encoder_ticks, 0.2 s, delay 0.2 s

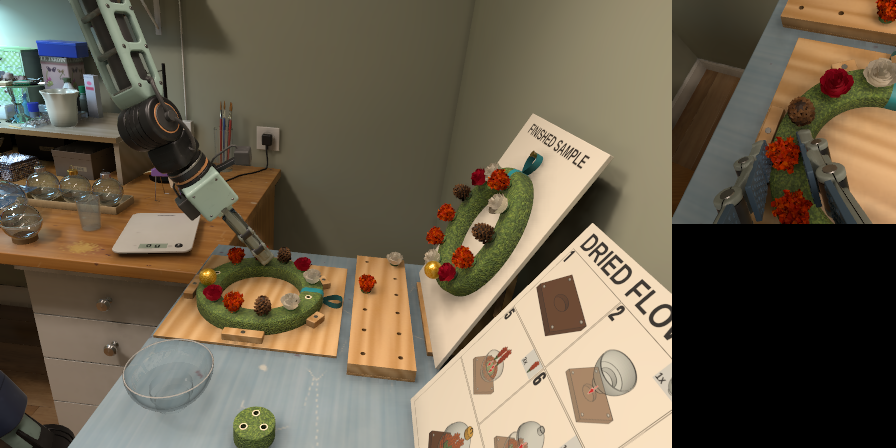R joints -47 43 -33 131 -27 -28 -134, 523 133 34, 57 12 -81, 19 -98 -1, 28. Torso joints 395. Camera 415 -603 410, 30 87 -40, 95 -29 7
1516,2536,1672,3540,1738,1735,519,28,395

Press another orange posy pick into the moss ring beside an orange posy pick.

1517,2529,1675,3539,1730,1749,522,43,394
